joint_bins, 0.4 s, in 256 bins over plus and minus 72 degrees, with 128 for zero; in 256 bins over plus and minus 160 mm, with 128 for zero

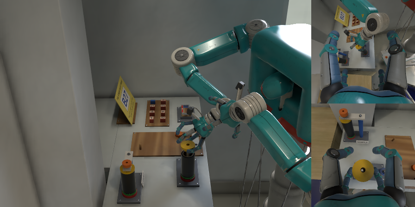R joints 71 28 -94 118 25 -106 -100, 429 -116 184, 72 -24 -65, -66 -53 -53, 67, tips 0 -38 123, 37 0 123, 0 43 123, -43 0 123. L joints 51 45 -33 123 -84 70 -88, 359 53 376, -5 -78 -63, -95 -16 27, 126, tips 0 73 123, 73 0 123, 0 -73 123, -73 0 123. Torso joints 515. Base. Camera 903 1018 1091, -26 -82 -51, -94 33 -4

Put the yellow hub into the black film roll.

125 126 124 124 124 131 129 105 128 128 128 128 128 128 128 126 127 130 128 126 128 128 128 128 128 128 128 255 128 128 128 128 128 128 128 128 128 128 128 128 128 128 128 128
